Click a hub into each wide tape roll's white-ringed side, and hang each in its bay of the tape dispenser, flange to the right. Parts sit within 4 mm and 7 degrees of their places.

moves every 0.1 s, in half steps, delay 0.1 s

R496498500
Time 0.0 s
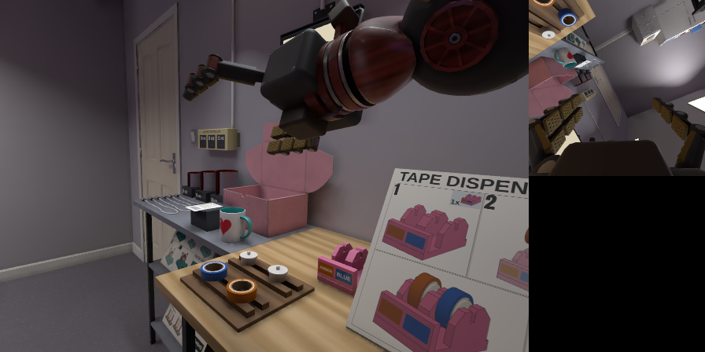C507 R490493349440515578424461449132e471396285

B502498500
B509492500
B518484500
R506498499 B526476500
B531471500
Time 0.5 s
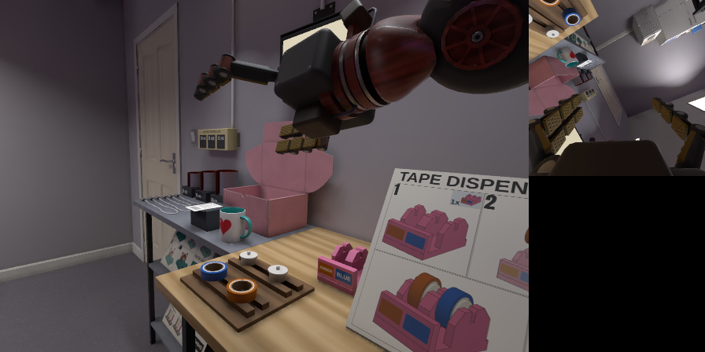C507 R493492349440515579423461449132e476397285

B535468500
B536467500
B534469500
B529473500
B523479500
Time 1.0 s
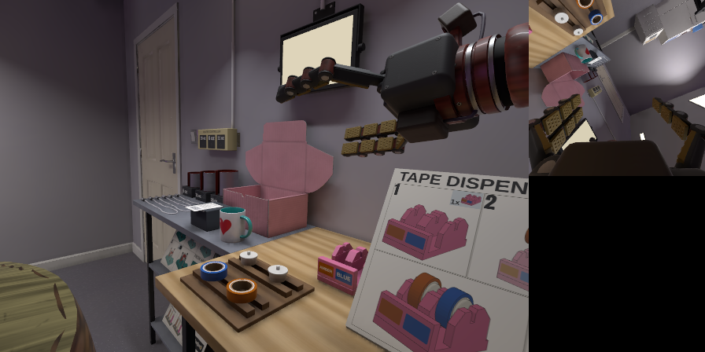C507 R520493349440515578424461449132e499396285

B515486500
hold
hold
hold
hold
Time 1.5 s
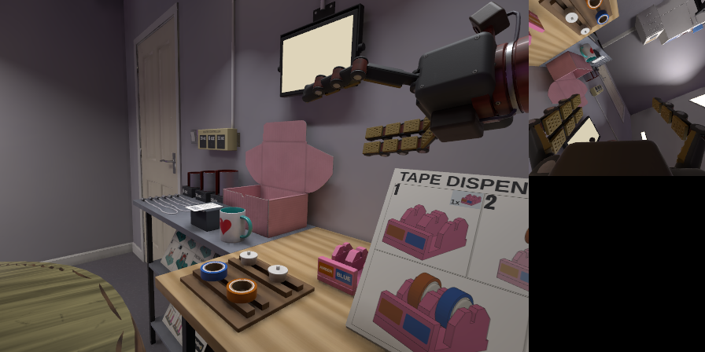C507 R526492349440515578424461449132e508396285

hold
hold
hold
hold
R492498501502496496460
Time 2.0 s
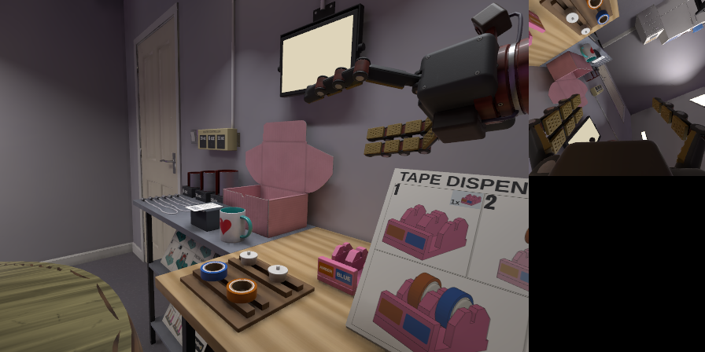C507 R527493349440515578424461449132e509397285

R490502503505490493460
R487508507511484489460
R483512510517478484500
R479514510518472480500
R477514510518472478460
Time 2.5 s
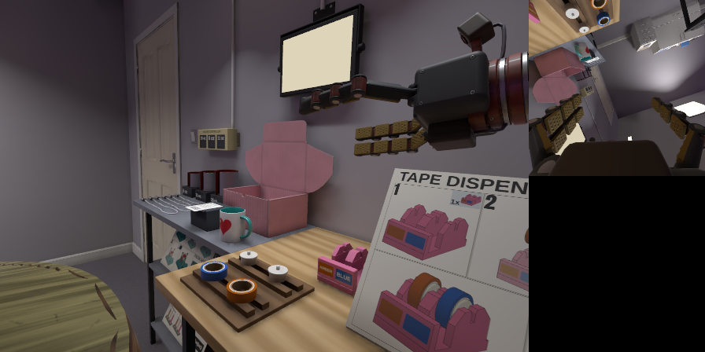C507 R524495350431514571428473436127e511399288

R477514510518472480460
R479516510518472480460
R481518512518470480460
R481520514518470480466
R483520514518472480500
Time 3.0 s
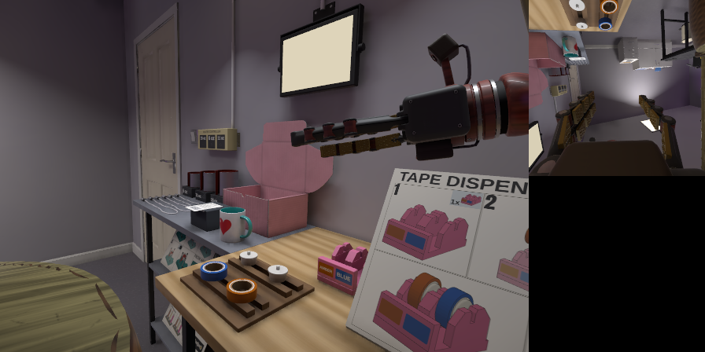C507 R520499353419518555443495418089e515404296

R483520512518472480500
R483518512518470480500
R485518511518470480500
R485520513518472480500
R485520513518472480500
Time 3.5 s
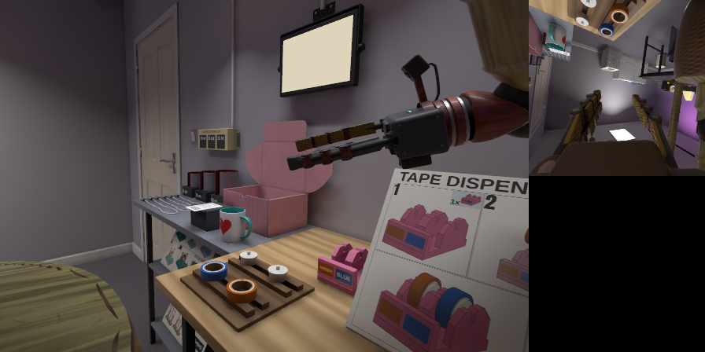C507 R516505357410526536468518407063e515408305

R485520511518470480500
R487520511520470480500
R489520513520470480500
R489520513518470482500
R489520513518470482500
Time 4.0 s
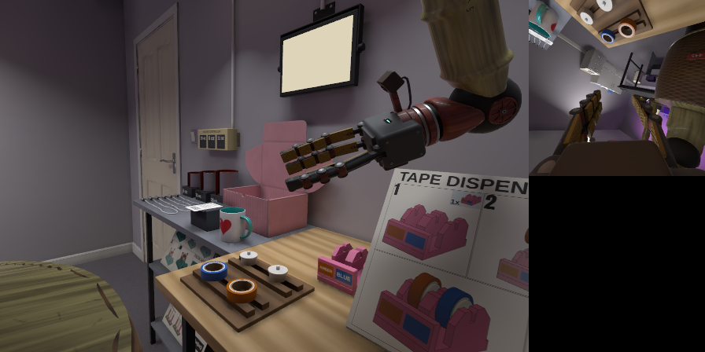C507 R513512361409538515501539408063e513409313

R489522513518470480500
R489520513520470480500
R491520513520470482500
R493520513518470482500
R493522515518470482500
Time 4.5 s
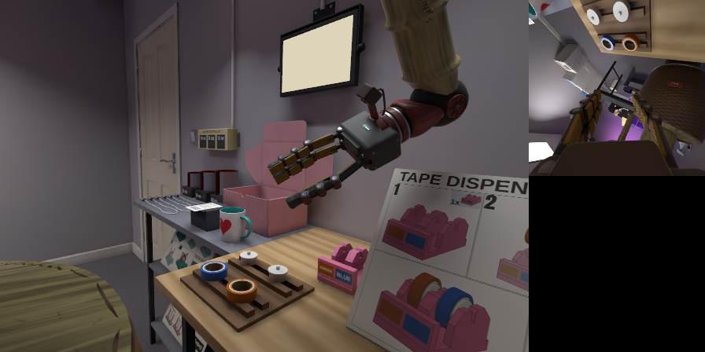C507 R511517365414551499530550419063e508409321

R493520515518470482500
R493520515520470482500
R495520515520470482500
R495520515518468482500
R497520514518468482500
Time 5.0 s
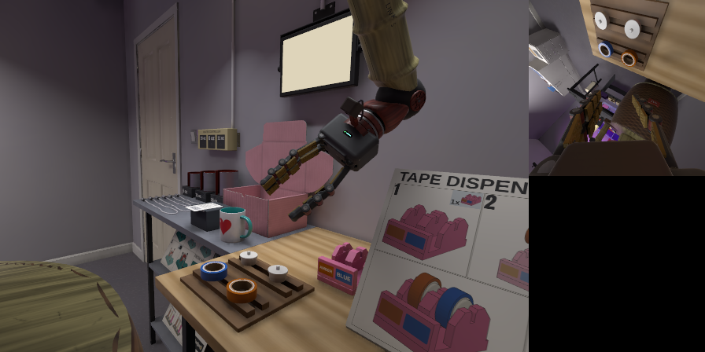C507 R510524369425565487558555440063e502408326

R497520514520468482500
R497520514520470482500
R498518516518470482500
R500518516518468482500
R500518516518468482500
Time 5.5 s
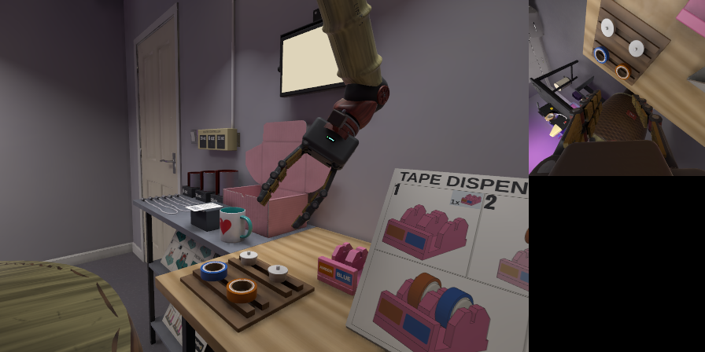C507 R509530375443580479582550472063e495406330

R500518516519468484500
R500518518519470484500
R500520518519470484500
R502518518518468482500
R502516518518468482500
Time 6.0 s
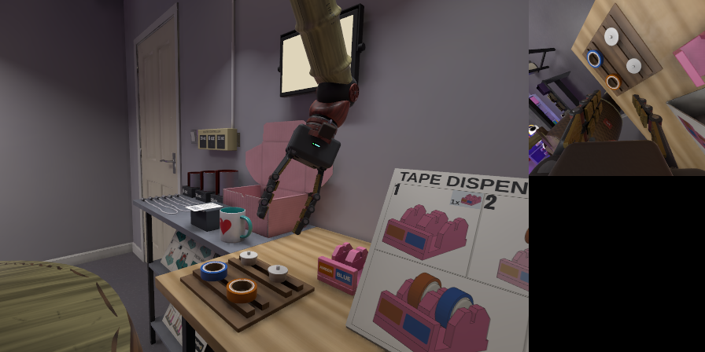C507 R509536380462590479592540504063e488403332

R500516518519468484500
R500516520519468484500
R502518520519468484500
R500516520519468484500
R502516518519468484500
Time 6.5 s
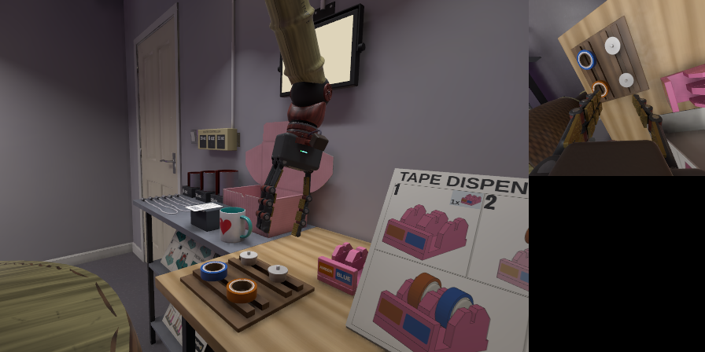C507 R509541385479597485591525533063e481401332

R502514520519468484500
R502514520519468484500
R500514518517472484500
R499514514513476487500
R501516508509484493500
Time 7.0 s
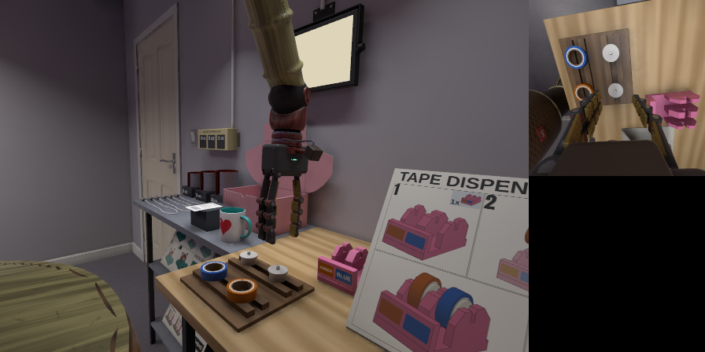C507 R510546391498600497579504561063e476400331

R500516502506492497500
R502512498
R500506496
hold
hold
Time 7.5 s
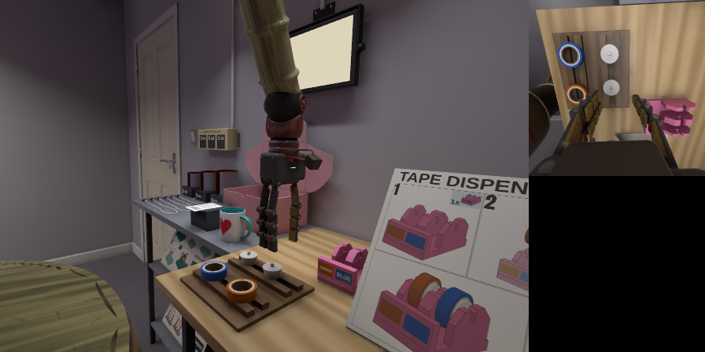C507 R510550392500600500575500566063e476401332

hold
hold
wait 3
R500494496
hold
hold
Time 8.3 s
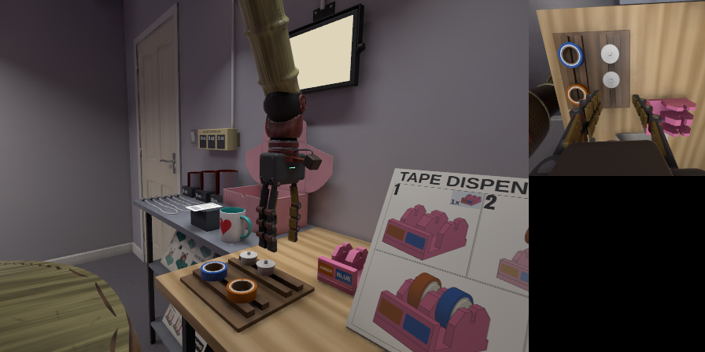C507 R510550392500600500575500566063e476401332

hold
R494498501
R484500506
R471502513
R464504518
R465508515
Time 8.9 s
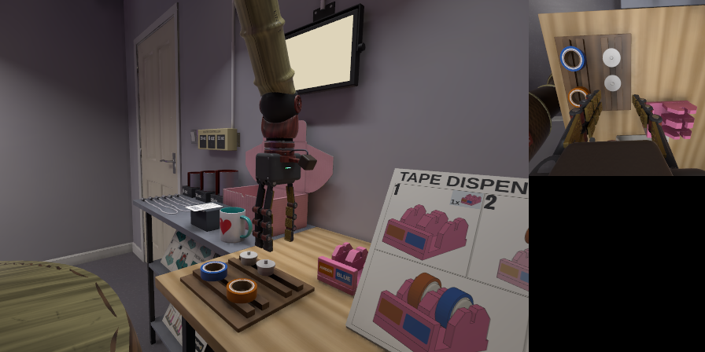C507 R508550393500600500575500566063e474401333

R473510513500500500500
R486510505
R494508501500500500500
R500506496
R500504498
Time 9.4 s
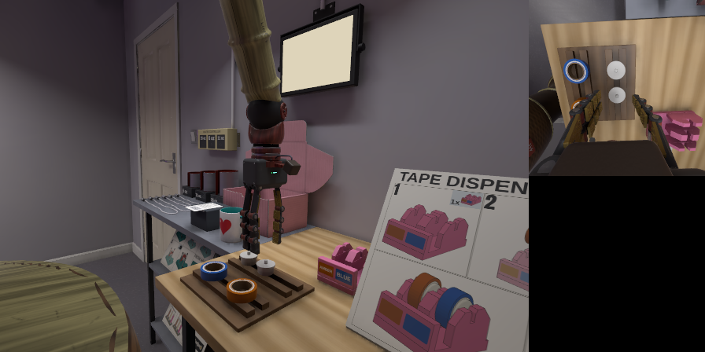C507 R501554397500600499575500566063e472403336

hold
hold
hold
R500502498500500500464
R500510498
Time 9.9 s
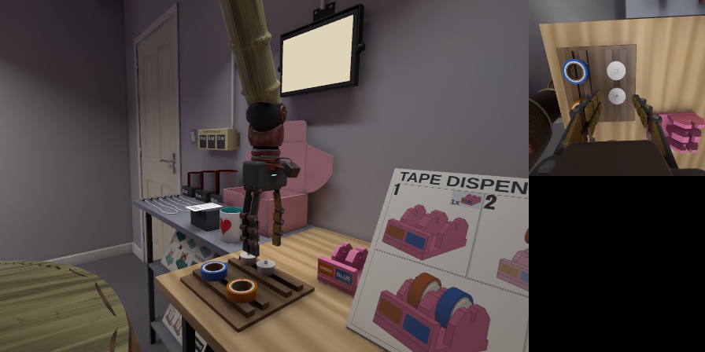C507 R501555397500600500575500566063e472404337

R500518498
R500524498502500500500
R500522498
R500518496
R500510496
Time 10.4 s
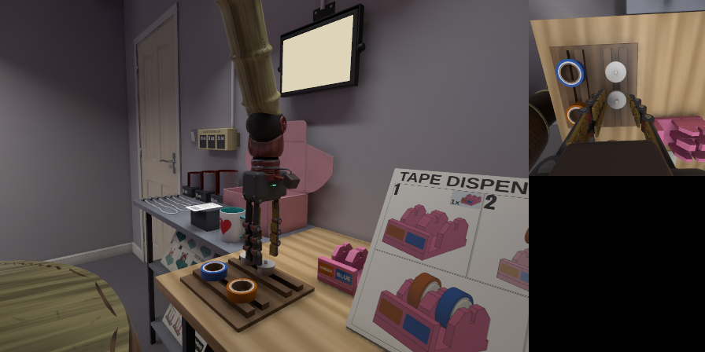C507 R501561398500600500575500566042e474407340

R500506496
hold
hold
R500496498500500500472
hold
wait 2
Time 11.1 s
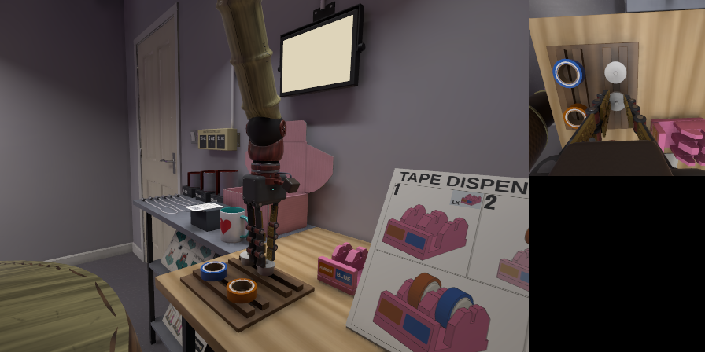C507 R501562398500600500575500566027e474408341

R500496496
hold
hold
hold
hold
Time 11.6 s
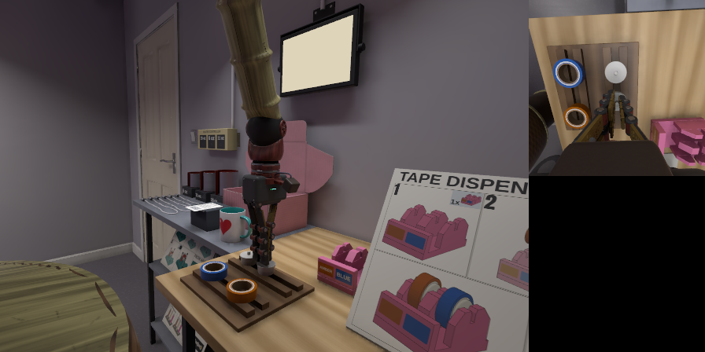C507 R501562397500600500575500566007e474408341

hold
hold
hold
R498488496
R497478494
R494464484
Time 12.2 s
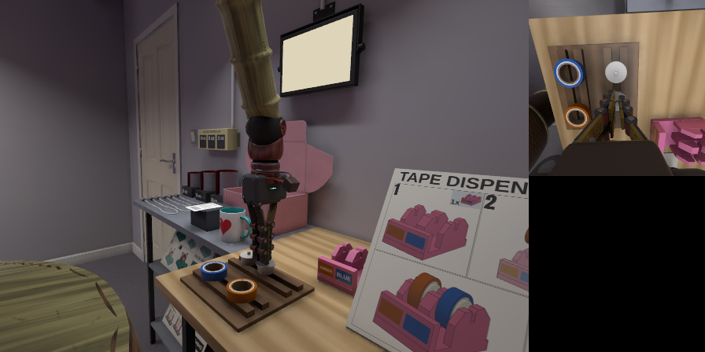C507 R501562397500600500575500566006e474408340

R487454471
R480452456
R470462441
R465476429
R465486425500498502500
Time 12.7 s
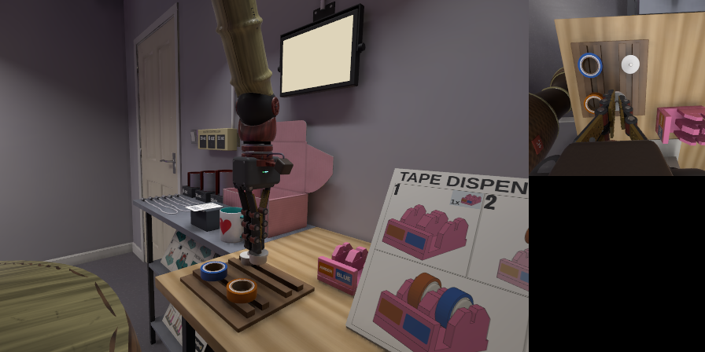C507 R496552387501600501575499566006e469399331

R470494435
R475502448
R485508467
R492510485
R498508496
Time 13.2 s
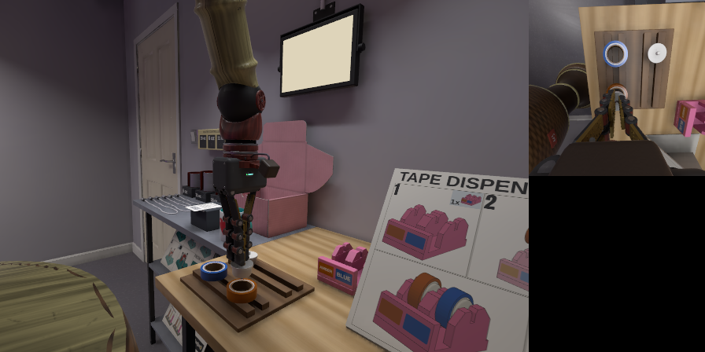C507 R489552375500600501575500566006e465394323

R500504498
R500500496
hold
hold
hold
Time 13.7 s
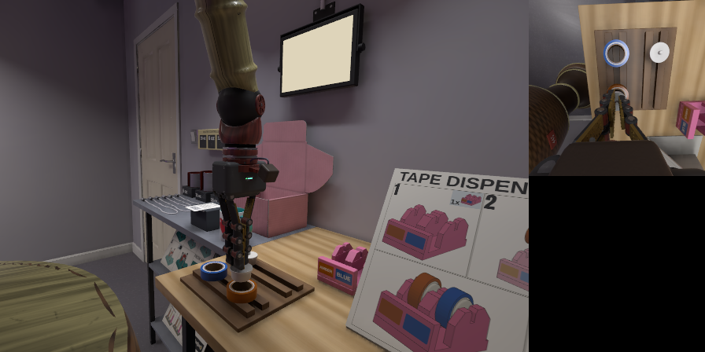C507 R489554375500600501575500566006e466395324

R502502498
R502508498500502500500
R502514496
R500520496
R500524496
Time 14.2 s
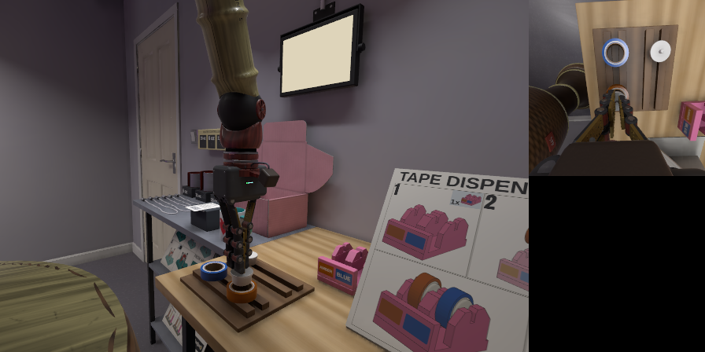C507 R489556375500600500575500566006e466396325

R500522498
R500520498
R500520496
R500518496
R500518496500500500500
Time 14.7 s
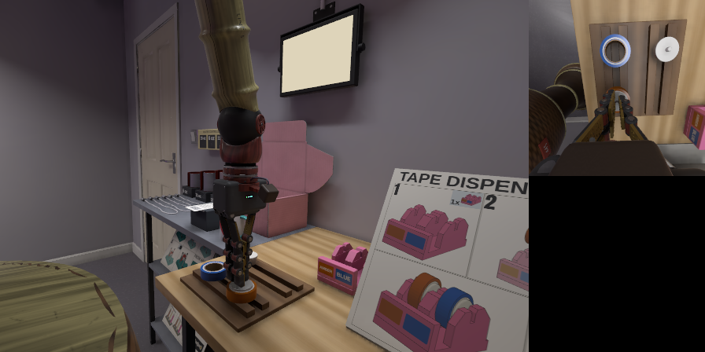C507 R489562375500600500575500566006e468400329

R500520496
R500522496
hold
hold
R500512496
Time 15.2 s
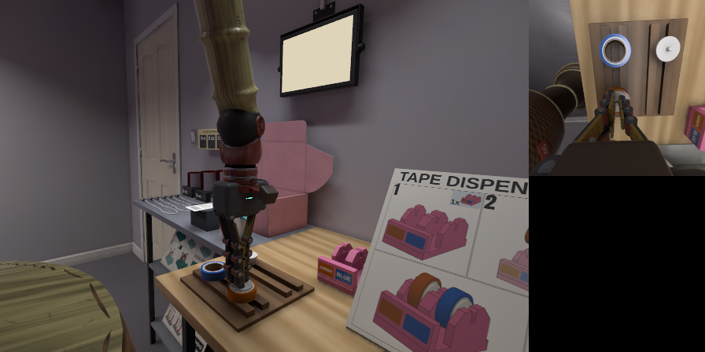C507 R489563375500600500576500566006e469401330

R500506496
R500496496
R500484496
R500478496
R500478496
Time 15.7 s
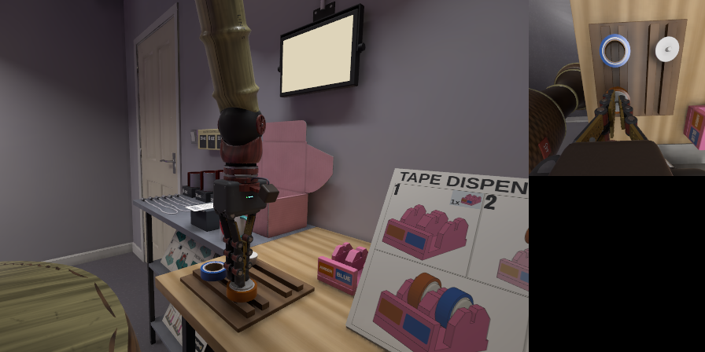C507 R489561375500600500575500566006e468400329

R497486494
hold
R500496498
hold
hold
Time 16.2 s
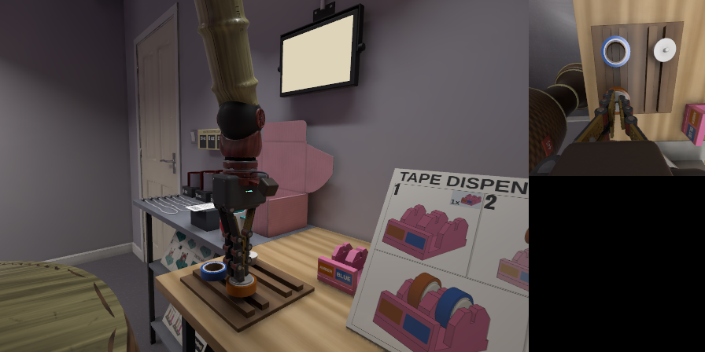C507 R489559374500600500575500566006e468398328

hold
R500498496
R500502498
R500506498
R500508498
R500506496
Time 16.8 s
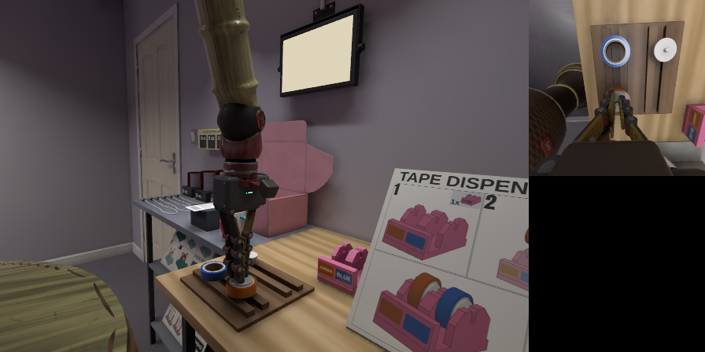C507 R489560374500600500575500566006e468399328

R500504496500500500510
R500500498500500500508
hold
hold
hold
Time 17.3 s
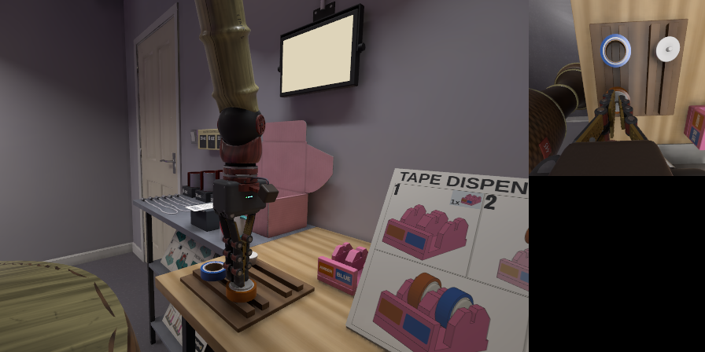C507 R489562375500600500575500566006e468400329

hold
R500496496500500500540
R500492496500500500540
R500490498500500498540
R500486498498500496540
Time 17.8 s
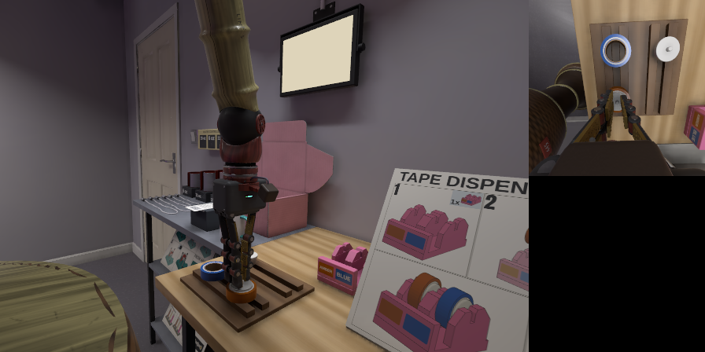C507 R489562374500600500575501566014e468400329

R500484498493500495540
R498488498487500489540
R498494500480500482540
R498500500476500476540
R498500502473500474540
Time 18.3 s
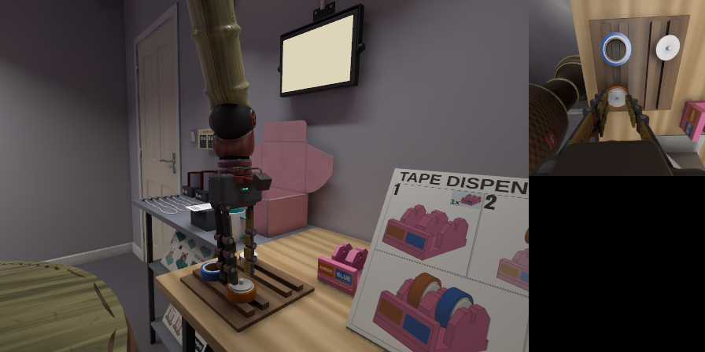C507 R489559374507599491575501566039e465400331

R498502500471500475500
R498500500471500475500
R498500500471500473500
R498500500473500472500
R498500502473500472500
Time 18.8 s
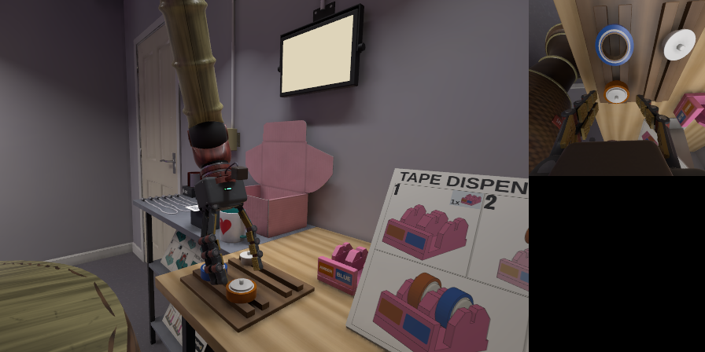C507 R488560375526591469576501565079e457409344

R498500500471498475500
R496500500471498475500
R496500500471500475500
R496500500473500474500
R498500500474500476500
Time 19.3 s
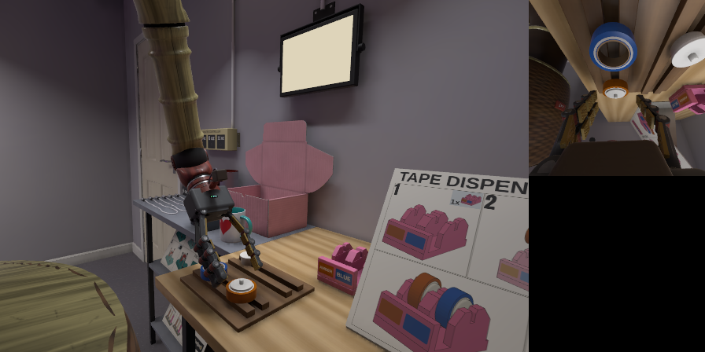C507 R487561377546572448575500566079e450423359

R498500498480500482500
R498500498489500489500
R500498496495500494500
R499496494498500496500
hold
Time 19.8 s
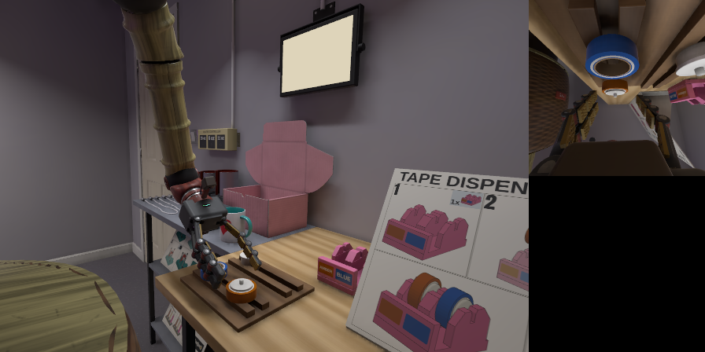C507 R487561377556554436575500566079e446434367

R500498498
hold
hold
R500500496500500502492
R500506496
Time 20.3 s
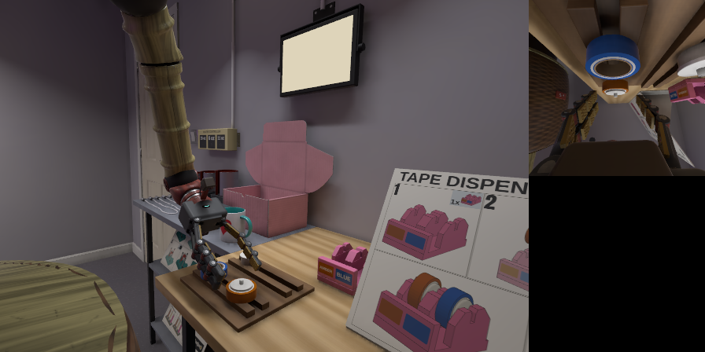C507 R487562377556553436575500566079e446434367

R500516496
R500522496
R498524496
R498522496
R500514496
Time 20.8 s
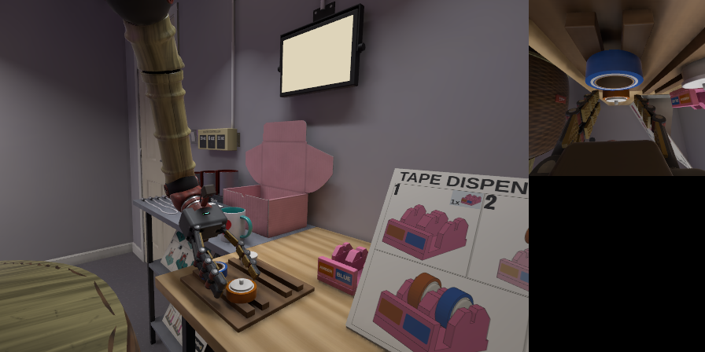C507 R487566377556553436576500566071e446438369

R502506496
hold
R500498498
R500498498500498500460
R500498498500498500460
